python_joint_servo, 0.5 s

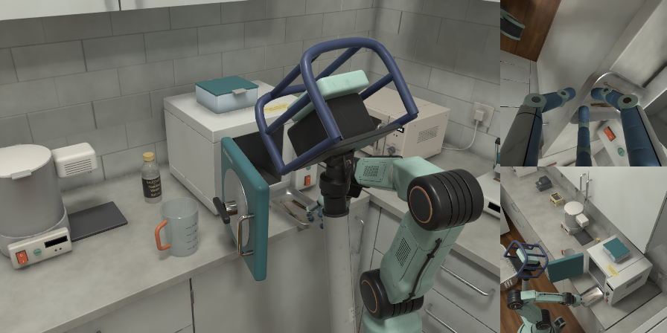R joints 21 -38 142 25 38 -37, 291 -46 28, 49 2 -87, 87 4 49, 28, tips 0 -23 146, 18 11 147, -19 11 147. Torso joints 72. Camera -496 749 794, 73 -50 -47, -56 -83 1
arm.servo_j([0.359, -0.667, 2.482, 0.428, 0.662, -0.654])
arm.gripper.move(0.028)
arm.move_thumb(0.000, -0.023, 0.146)
arm.move_index(0.018, 0.011, 0.147)
arm.move_middle(-0.019, 0.011, 0.147)
torso.move(0.072)

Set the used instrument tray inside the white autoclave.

arm.servo_j([0.353, -0.658, 2.500, 0.438, 0.633, -0.666])
arm.gripper.move(0.009)
arm.move_thumb(0.000, -0.013, 0.146)
arm.move_index(0.010, 0.006, 0.147)
arm.move_middle(-0.010, 0.006, 0.147)
